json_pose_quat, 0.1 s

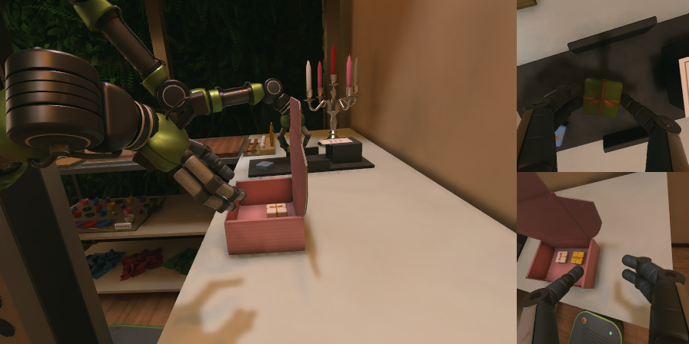R 557 -196 185, 60 39 -70, 32 -92 -23, 54, tips 0 -36 145, 12 35 146, -12 35 146. L 641 502 76, 5 21 -98, 97 -23 0, 48, tips 0 32 145, 12 -33 147, -12 -35 146. Base. Camera 671 -584 331, -16 94 -31, 99 14 -8
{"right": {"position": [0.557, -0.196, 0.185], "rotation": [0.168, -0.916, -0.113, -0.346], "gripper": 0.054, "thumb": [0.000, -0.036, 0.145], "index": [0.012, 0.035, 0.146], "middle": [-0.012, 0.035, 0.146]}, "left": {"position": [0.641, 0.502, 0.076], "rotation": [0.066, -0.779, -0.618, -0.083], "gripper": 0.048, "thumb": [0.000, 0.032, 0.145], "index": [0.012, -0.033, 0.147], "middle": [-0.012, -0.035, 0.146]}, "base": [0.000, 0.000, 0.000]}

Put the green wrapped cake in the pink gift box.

{"right": {"rotation": [0.169, -0.916, -0.113, -0.346], "gripper": 0.055, "index": [0.012, 0.036, 0.146], "middle": [-0.012, 0.035, 0.147]}, "left": {"position": [0.623, 0.465, 0.115], "rotation": [0.061, -0.813, -0.573, -0.086], "gripper": 0.033, "thumb": [0.000, 0.028, 0.145], "index": [0.012, -0.026, 0.146], "middle": [-0.012, -0.033, 0.146]}}
